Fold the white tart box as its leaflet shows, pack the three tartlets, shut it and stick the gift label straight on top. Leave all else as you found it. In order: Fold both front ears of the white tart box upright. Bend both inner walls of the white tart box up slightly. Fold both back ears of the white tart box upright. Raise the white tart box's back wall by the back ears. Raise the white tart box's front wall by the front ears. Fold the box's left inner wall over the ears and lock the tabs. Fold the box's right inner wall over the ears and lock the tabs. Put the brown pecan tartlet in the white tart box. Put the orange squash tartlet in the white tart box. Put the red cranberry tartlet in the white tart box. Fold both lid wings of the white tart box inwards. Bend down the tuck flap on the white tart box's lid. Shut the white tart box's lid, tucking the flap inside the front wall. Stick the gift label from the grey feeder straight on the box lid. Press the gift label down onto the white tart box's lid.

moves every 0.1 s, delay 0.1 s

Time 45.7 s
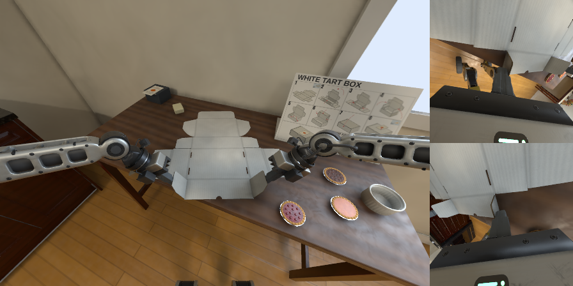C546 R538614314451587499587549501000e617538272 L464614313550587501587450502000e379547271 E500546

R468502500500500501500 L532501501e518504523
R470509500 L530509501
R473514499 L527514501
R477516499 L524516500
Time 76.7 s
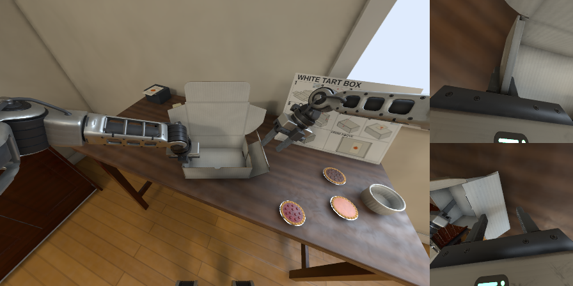C546 R547603344454589499589546502078e607532286 L469624346499593536600500502009e409542300 E500546

R461506499500500499492e480496518 L499504501501499500500
R463507499500500496500
R467508499500500495489
R476507500500500495500
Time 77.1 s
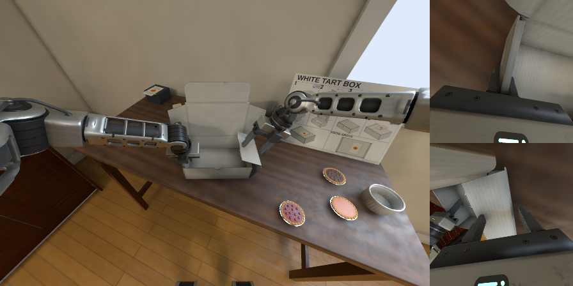C546 R530605344456590499590544502072e599531293 L469624346499593536600500502009e409543300 E500546

R486509500500500495495
R494515501500500493500
R496521501501500490506
R497525502505500487500
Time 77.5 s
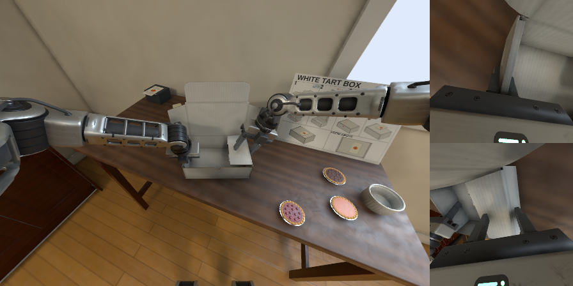C546 R523609344465594500594535502056e590530299 L469624346499593536600500502009e409543300 E500546

R501524504511501484493
R506519506515502484500
R506516506516502485490e484496507
R507513506515503487487e491503504 L500504501
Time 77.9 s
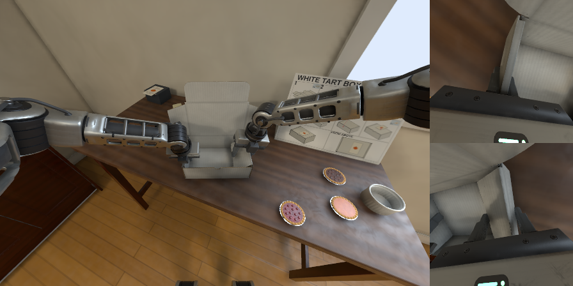C546 R525618345487598517599512504046e582527303 L469624346499593536600500502009e409543300 E500546

R507510505514503490484e497511502
R508507505511502495500e504511499
R506504504508500499490e508509497
R509502504504500500500
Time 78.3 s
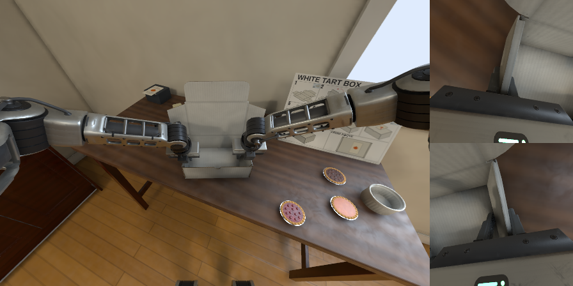C546 R526621347499594534600500502031e582529303 L469624346499593536600500503009e410542300 E500546

R507499503502500500490
R506498502500501499490
R503498502500501500492
R503505502
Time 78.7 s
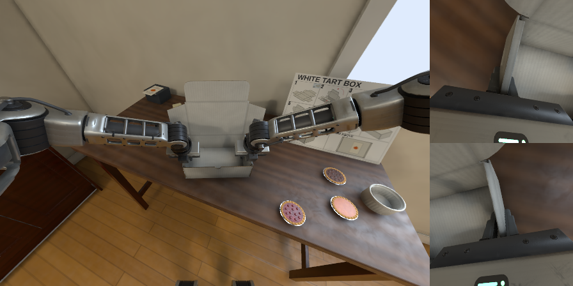C546 R528621347499593537600500503016e584530302 L469623346499593536600500503009e410542300 E500546

R501512501500500500500
R501516501
R500519500
R500520500
